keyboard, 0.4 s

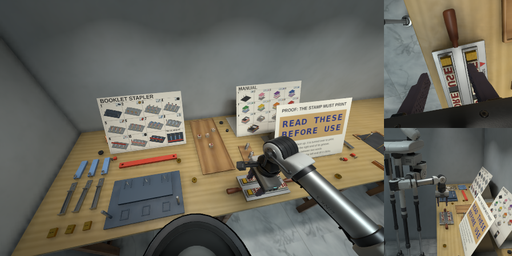R 244 524 230, 0 100 0, -17 0 98, 58. Base. Camera 1418, 0 69 73, 100 0 0

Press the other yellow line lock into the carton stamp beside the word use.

> d8 r81 w13 z19
